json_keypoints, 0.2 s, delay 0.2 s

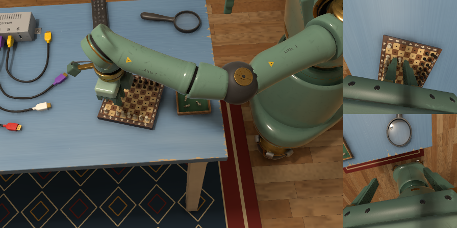R 409 54 914, 0 0 -100, 0 -100 0, 110. L 709 315 827, 0 0 -100, -28 -96 0, 16. Camera 583 780 1600, -1 -47 -88, -100 6 -2
{"right": {"points": [409.0, 54.2, 1034.1, 408.9, 118.9, 913.9, 408.7, -11.1, 914.2]}, "left": {"points": [709.0, 315.7, 947.3, 704.2, 298.3, 827.3, 714.1, 332.6, 827.2]}}

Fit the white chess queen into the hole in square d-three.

{"right": {"points": [409.0, 54.2, 1034.1, 408.9, 119.0, 913.9, 408.7, -11.0, 914.2]}, "left": {"points": [704.7, 339.3, 964.4, 699.8, 321.8, 844.4, 709.7, 356.1, 844.3]}}
